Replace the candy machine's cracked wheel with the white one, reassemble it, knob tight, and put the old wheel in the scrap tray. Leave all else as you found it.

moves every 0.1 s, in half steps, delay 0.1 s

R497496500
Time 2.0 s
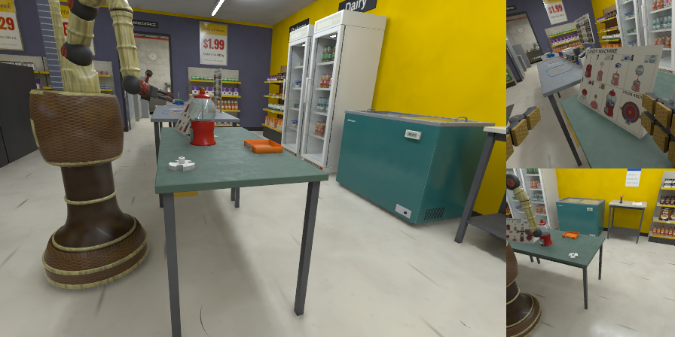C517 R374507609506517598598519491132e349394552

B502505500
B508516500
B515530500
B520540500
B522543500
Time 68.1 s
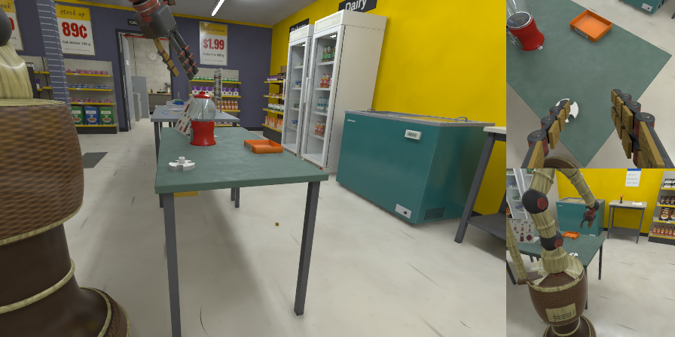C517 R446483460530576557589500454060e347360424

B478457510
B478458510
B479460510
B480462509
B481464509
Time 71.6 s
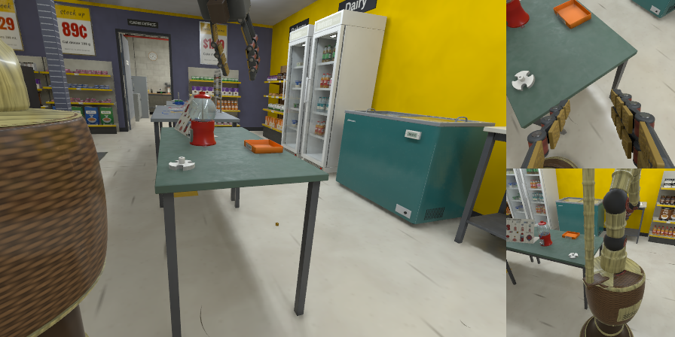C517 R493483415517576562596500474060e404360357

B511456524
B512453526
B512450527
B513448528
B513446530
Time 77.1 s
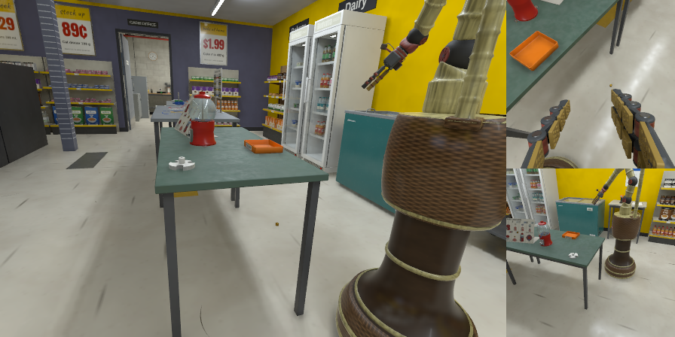C517 R646483595446576536556500583060e673360493

B503498502
B506495504
B510490507
B515485510
B519481513
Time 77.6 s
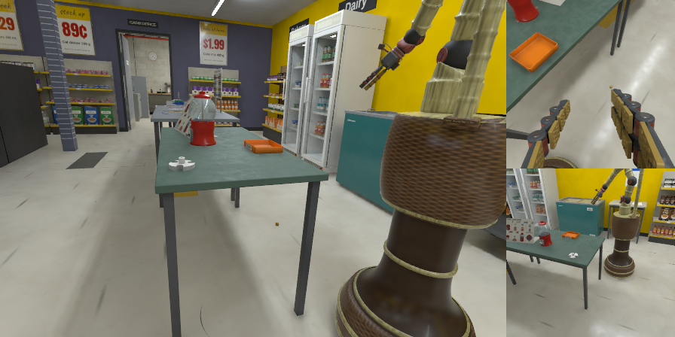C517 R643483598446576535554500584060e673360497

B523477516
B527474519
B531470521
B534467524
B537464526
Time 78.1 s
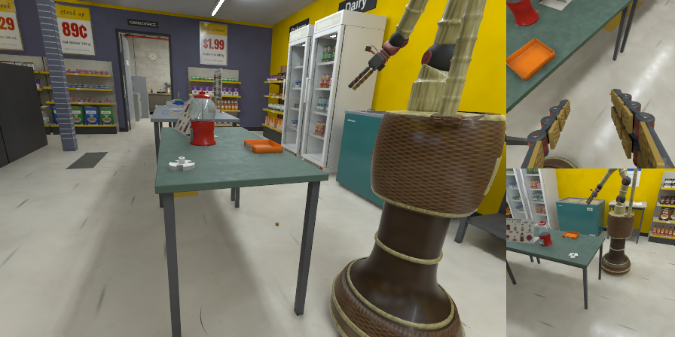C517 R634483616444576531548500588060e670360515

B540461528
B543458529
B545456531
B547455532
B549454533
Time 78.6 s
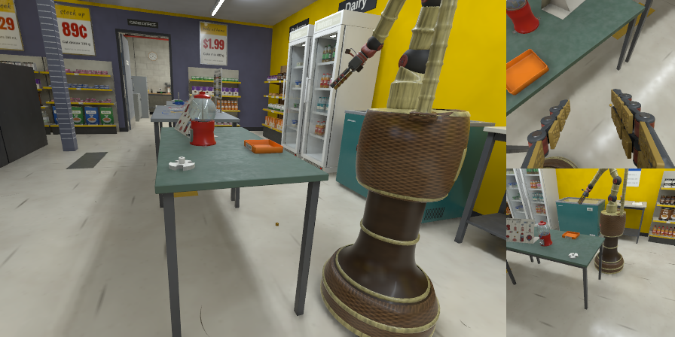C517 R616483643440576525538500592060e663360545

B550453534
B550452534
B550451534
B550452534
B550453534
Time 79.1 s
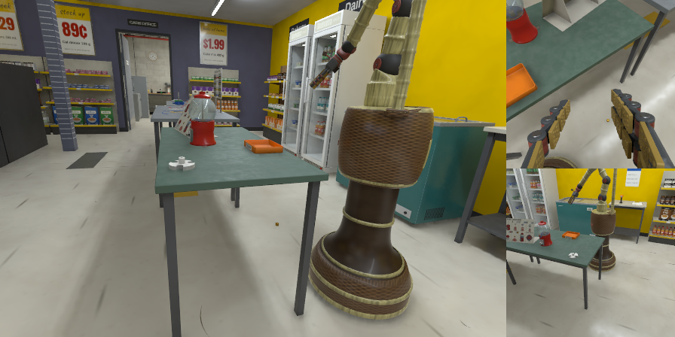C517 R591483671438576517526500597060e651360580

B549453534
B547454533
B546456531
B544459529
B541461528
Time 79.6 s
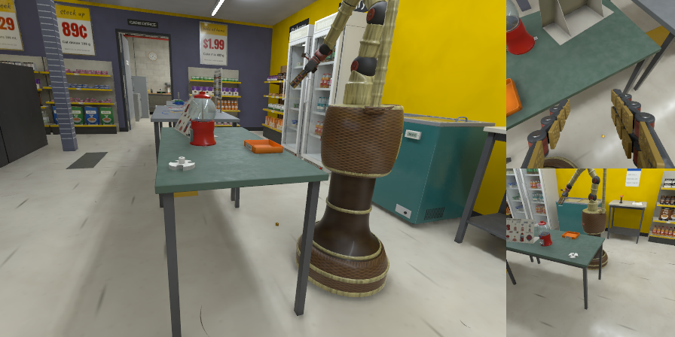C517 R564483695436576509514500599060e634360613

B538463526
B535466524
B531469522
B527473519
B524477517
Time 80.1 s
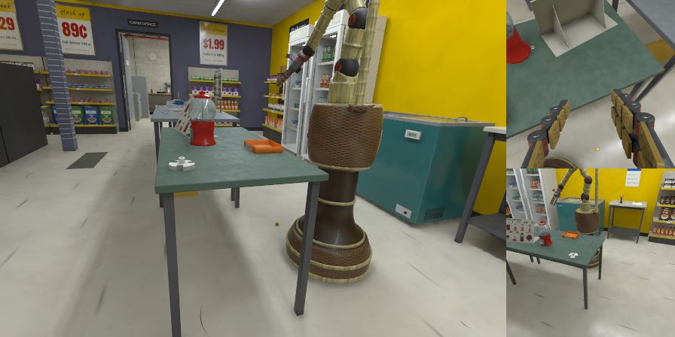C517 R542483711436576503504500600060e619360636

B520480514
B516484511
B512489508
B507493505
hold
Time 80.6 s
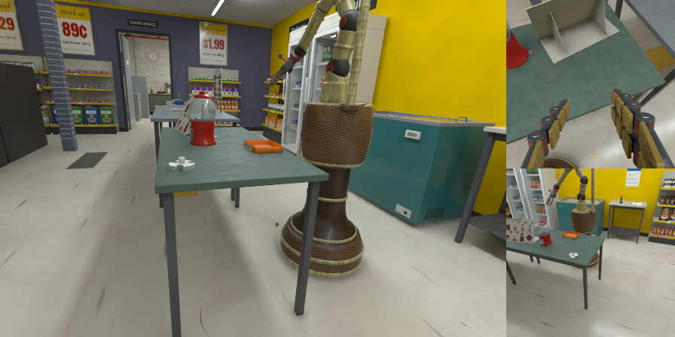C517 R531483717435576500500500600060e610360647

hold
hold
hold
hold
hold
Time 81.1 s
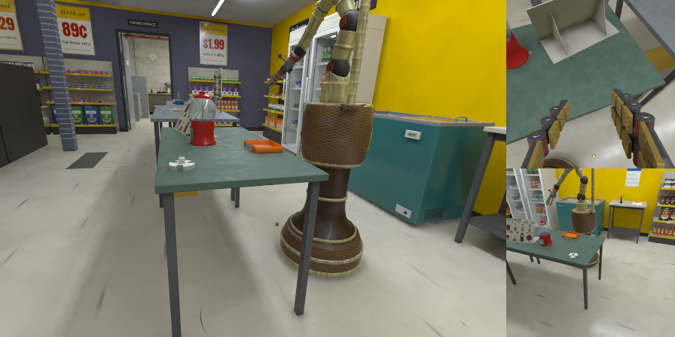C517 R531483717435576500500500600060e609360648

hold
hold
hold
R501502498
R501512498e499514502
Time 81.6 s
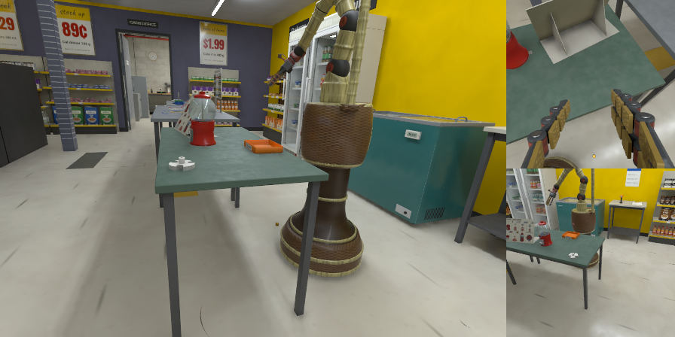C517 R531483717435576500500500600060e609360648

R501522498e500526500
R503530497e501536498
R503536497e499540502
R503544497e498542506
R501546498e496542507
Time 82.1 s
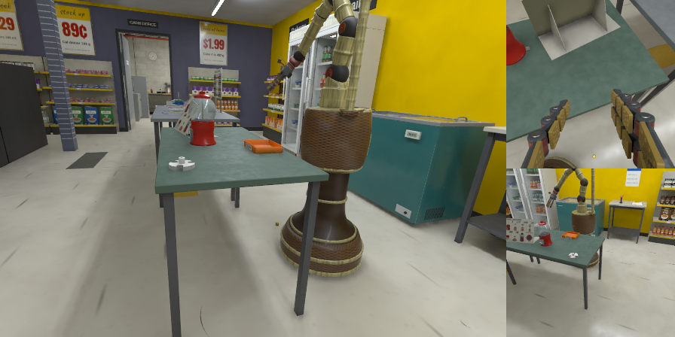C517 R531492717435576500500500600060e609367648

R501542498e497542503
R501536498e500542500
R501536498e500542500
R503538497e499542502
R503540497e499542502
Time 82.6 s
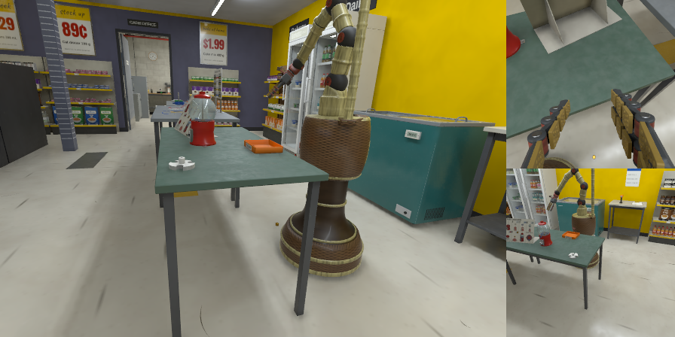C517 R530504717435576500500500600060e609379649

R501540498e499542502
R501536498e499542502
R501534498e500540500
R501536498e500540500
R503540497e499542502
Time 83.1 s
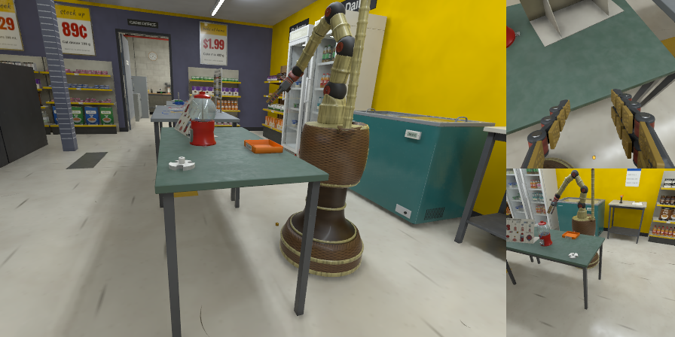C517 R530515717435576500500500600060e609390649

R503536497e500540500
R501536498e499540502
R501536498e499540502
R501536498e499540502
R501534498e500538500
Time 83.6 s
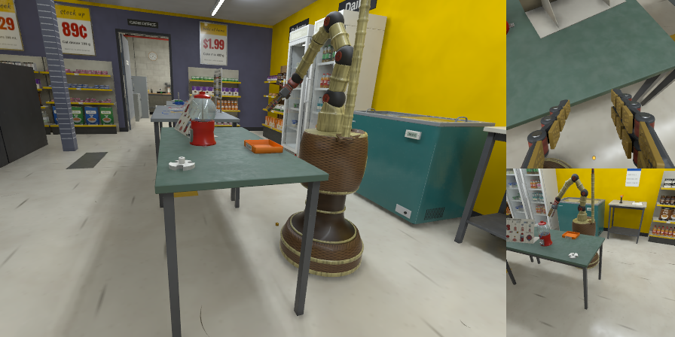C517 R530526717435576500500500600060e609401649

R503534497e499538502
R503534497e499538502
R501534498e499538502
R501534498e499538502
R501530498e500536500
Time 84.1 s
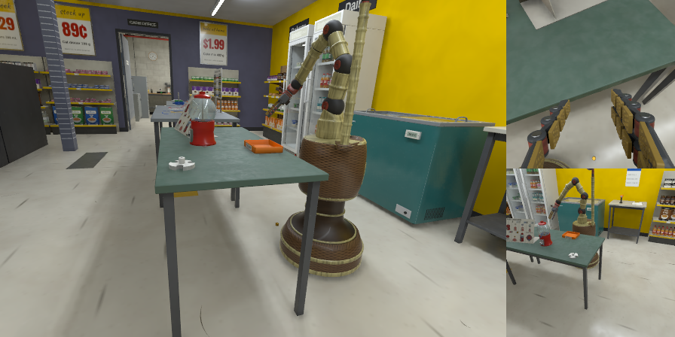C517 R530537717435576500500500600060e609412649

R501522498e501534496
R501512498e502524494
R503504497
hold
R501498498
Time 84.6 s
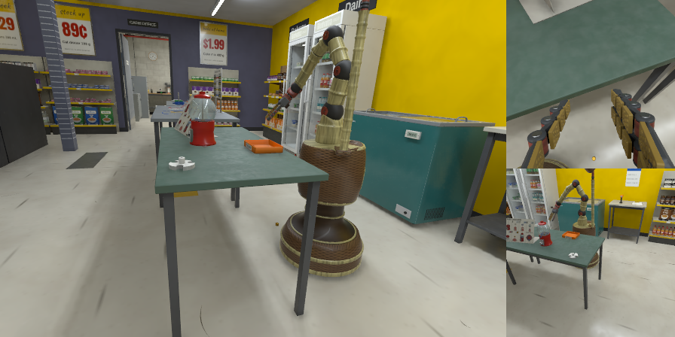C517 R531541717435576500500500600060e610419648

hold
hold
R517522499500502497486
R533550502499504492500
R546574503499508489500
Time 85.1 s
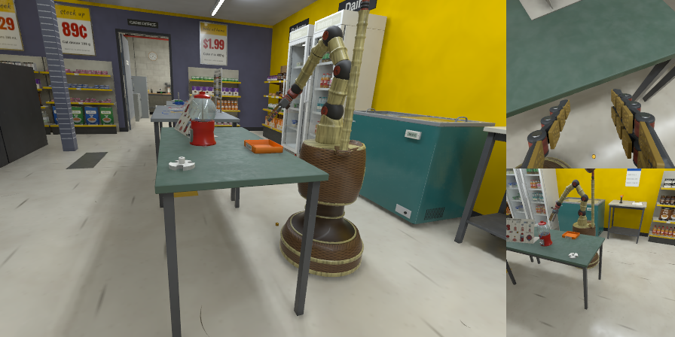C517 R533545717437578501501500600060e609419649

R550586504501508487500
R551596502500508484500
R548598503500508484500
R545598500500508484500
R544600499499508483500
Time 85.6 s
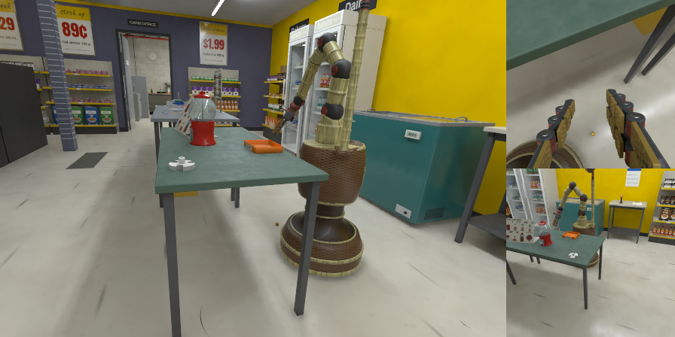C517 R545571719447585504508500600046e605426660

R538602499499508483500
R533602499499506486500
R530602497501506487500
R527604497501506487500
R522604496501506487500
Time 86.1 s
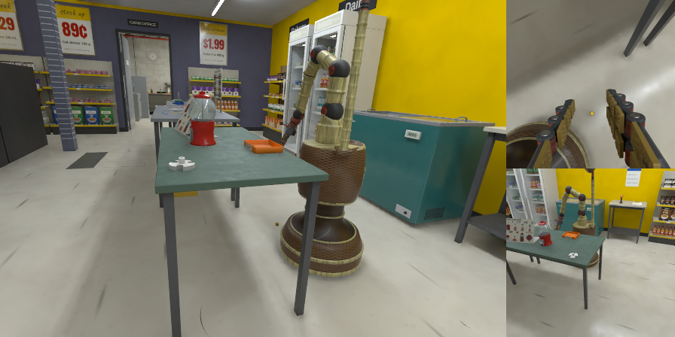C517 R554600719459591505514501599046e600440676

R518604497501504487500
R514604496499504489500
R511606496501504490500
R507606495502502489500
R502604494501500487500
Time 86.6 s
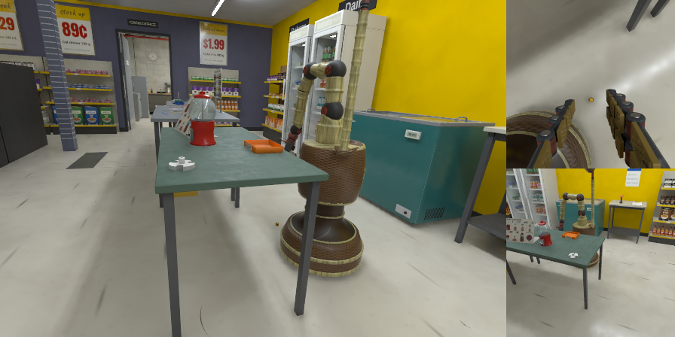C517 R558630719469595504517501599046e593462687

R501604496499500489500
R501604496501500490500
R501604496501502490500
R501604496501502490500
R500604497501500490500
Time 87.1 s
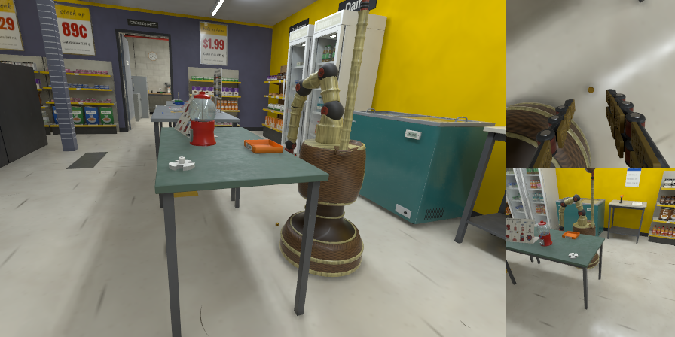C517 R559660718480598502517501598046e584488695

R500604497501500490500
R500604497501500490500
R498604496501500490500
R498602499502500491500
R498600499502500491500
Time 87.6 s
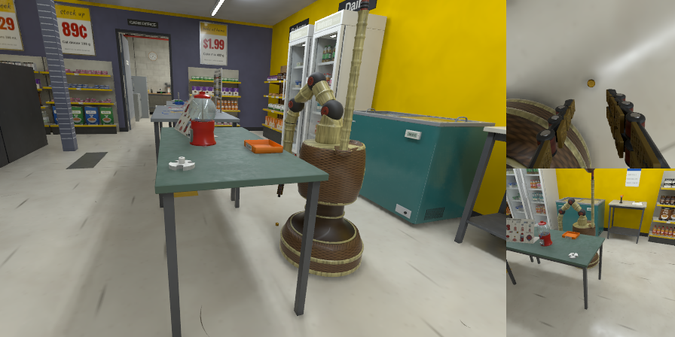C517 R559693716491600500517501599046e574522702

R498596499501500490500
R498592499499500492500
R500590497501500493500
R498590499502500494500
R497586500501500496500
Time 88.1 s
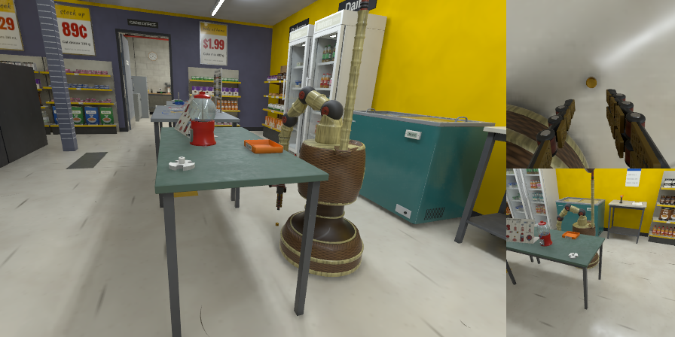C517 R559718716499600499517501599046e567543706

R499574502
R499552502
R499524502
hold
hold
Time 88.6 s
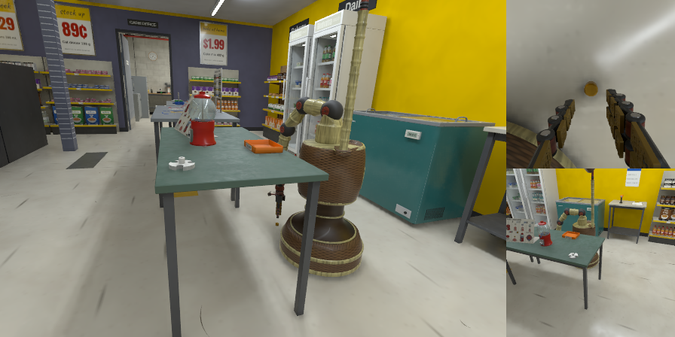C517 R559733716500600499517501599046e565560708

hold
hold
hold
R498496499
R497496500
hold
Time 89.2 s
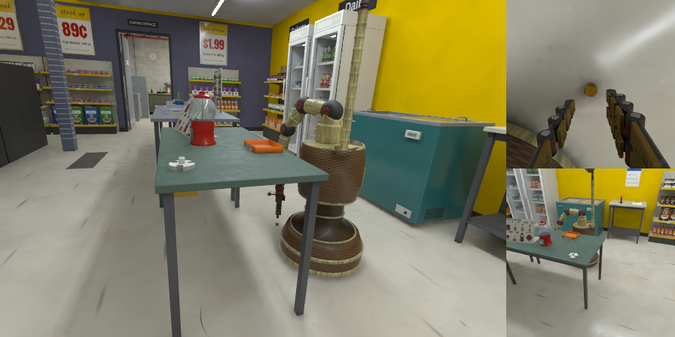C517 R559733716500600500517500599046e565560707

hold
hold
R501526498
R501556498
R502572494
R500570500
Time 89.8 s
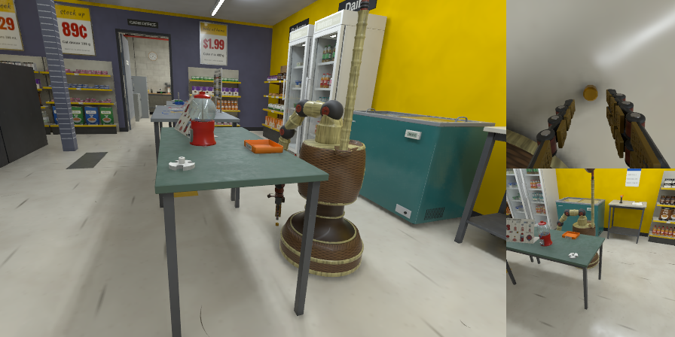C517 R559739716500600499517501599046e564566708

R500554500
R500532500
R499512502
R500502500
hold
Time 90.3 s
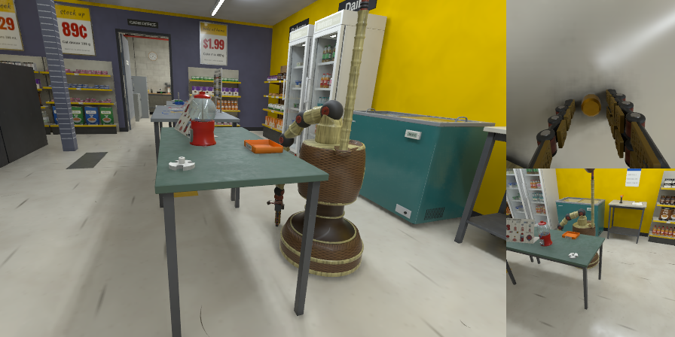C517 R559752716500600499517501599046e564579707

R500496500502500501469
hold
hold
hold
hold
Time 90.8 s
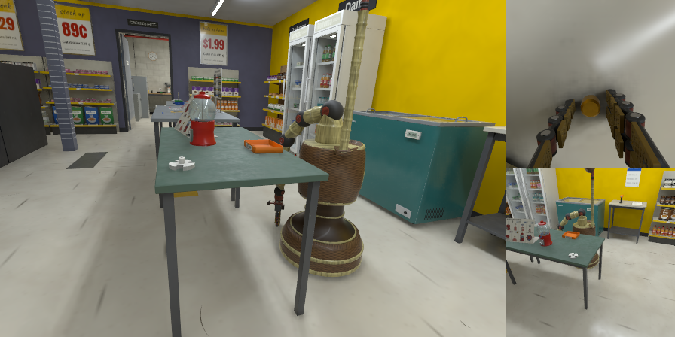C517 R558752716500600500517500599043e565580706

hold
hold
hold
hold
hold
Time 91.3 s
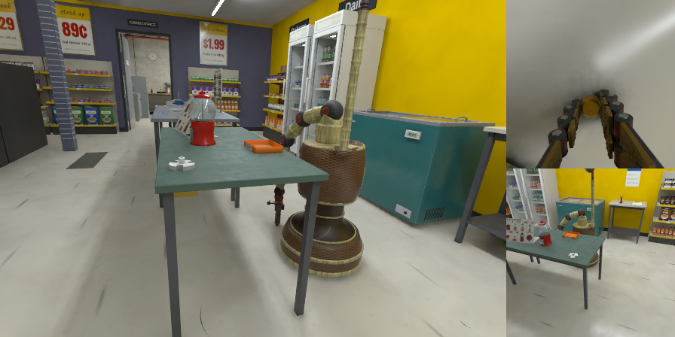C517 R559752716500600500517500599026e565580706

hold
hold
R500468500
R500436500
R499414502
